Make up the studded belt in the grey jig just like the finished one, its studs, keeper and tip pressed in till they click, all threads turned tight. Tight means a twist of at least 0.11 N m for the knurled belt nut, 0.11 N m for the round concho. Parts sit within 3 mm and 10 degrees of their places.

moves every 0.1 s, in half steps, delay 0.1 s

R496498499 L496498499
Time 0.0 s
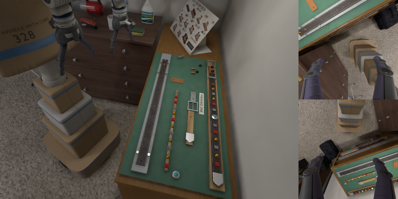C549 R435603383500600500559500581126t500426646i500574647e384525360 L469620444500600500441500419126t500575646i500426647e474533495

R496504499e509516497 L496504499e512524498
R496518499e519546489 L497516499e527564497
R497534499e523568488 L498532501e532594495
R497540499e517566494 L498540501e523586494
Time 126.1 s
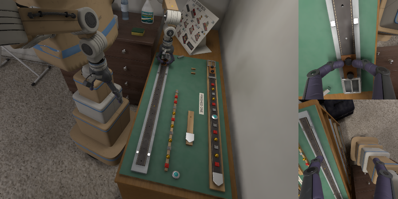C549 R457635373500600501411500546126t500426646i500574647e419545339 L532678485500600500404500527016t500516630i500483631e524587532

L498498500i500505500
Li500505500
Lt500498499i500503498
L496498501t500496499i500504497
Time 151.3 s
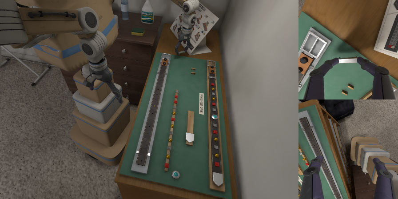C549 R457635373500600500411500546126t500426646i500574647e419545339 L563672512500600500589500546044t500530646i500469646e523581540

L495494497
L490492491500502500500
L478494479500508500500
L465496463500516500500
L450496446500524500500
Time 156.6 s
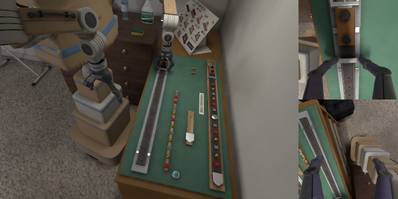C549 R457635373500600501411500546126t500426646i500574647e419544339 L529678471500600500598500479055t500536646i500464647e526582517

L496488501
L496482501
L496480501
L496484501
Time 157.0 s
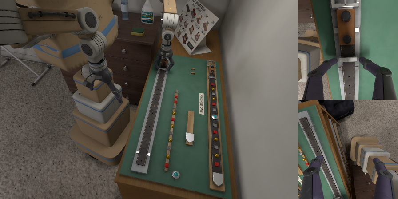C549 R457635373500600501411500546126t500426646i500574647e419544339 L529676471500600500598500479055t500536646i500464647e526581518

hold
hold
hold
Lt500495500i500505500
hold
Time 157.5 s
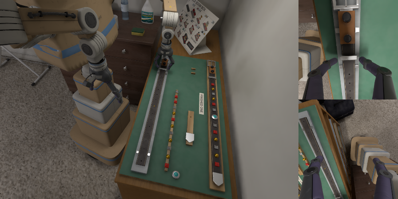C549 R457635373500600501411500546126t500426646i500574647e419544339 L529675471500600500598500479055t500536646i500464647e526580518

Lt500495500i500505500
Lt500495500i500505500
Lt500495500i500505500
Lt500495500i500505500
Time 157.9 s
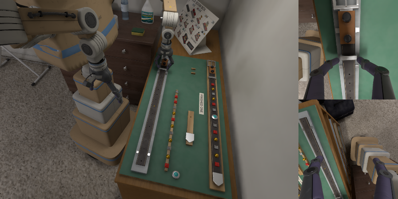C549 R457635373500600501411500546126t500426646i500574647e419544339 L529675471500600500598500479042t500529646i500470647e526580518

Lt500495500i500505500
Lt500495500i500505500
Lt500495500i500505500
Lt500495500i500505500
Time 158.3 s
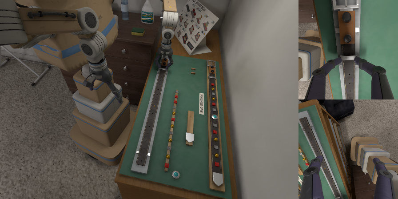C549 R457635373500600501411500546126t500426646i500574647e419544339 L529675471500600500598500479031t500524646i500475647e526580518

Lt500495500i500505500
Lt500495500i500505500
Lt500495500i500505500
Lt500495500i500505500
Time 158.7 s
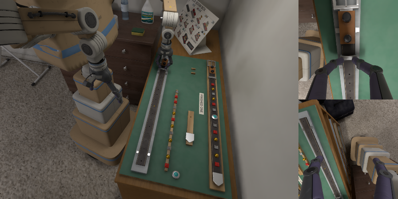C549 R457635373500600501411500546126t500426646i500574647e419544339 L529675471500600500598500479018t500517646i500482647e526580518

Lt500495500i500505500
Lt500495500i500505500
Lt500495500i500505500
Lt500495500i500505500
